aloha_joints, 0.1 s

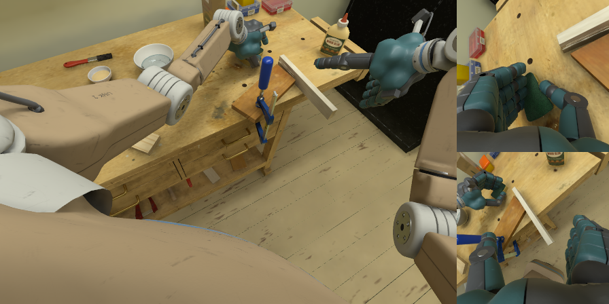R joints 38 11 94 38 -94 103, 657 -92 168, 42 49 -77, 26 -87 -41, 156, tips 0 -96 181, 43 93 184, 14 93 184, -14 93 184, -43 93 184. L joints 49 15 45 24 -49 28, 839 240 40, 68 -15 -72, -67 -52 -53, 27, tips 0 28 181, 43 -24 184, 14 -24 184, -14 -24 184, -43 -24 184. Torso joints 565. Camera 85 28 586, 45 20 -87, 40 -92 0
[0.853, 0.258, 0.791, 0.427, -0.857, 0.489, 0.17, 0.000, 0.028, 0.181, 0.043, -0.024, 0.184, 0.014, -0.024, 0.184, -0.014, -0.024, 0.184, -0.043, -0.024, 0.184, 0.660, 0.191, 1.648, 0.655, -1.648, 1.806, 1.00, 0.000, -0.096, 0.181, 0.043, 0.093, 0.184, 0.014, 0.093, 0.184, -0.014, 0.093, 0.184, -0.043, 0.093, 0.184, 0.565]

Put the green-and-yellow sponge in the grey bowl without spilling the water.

[0.814, 0.257, 0.861, 0.426, -0.895, 0.495, 0.07, 0.000, 0.025, 0.180, 0.043, -0.022, 0.183, 0.014, -0.022, 0.183, -0.014, -0.021, 0.183, -0.043, -0.021, 0.183, 0.660, 0.191, 1.649, 0.655, -1.648, 1.806, 1.00, 0.000, -0.096, 0.181, 0.043, 0.093, 0.184, 0.014, 0.093, 0.184, -0.014, 0.093, 0.184, -0.043, 0.093, 0.184, 0.565]
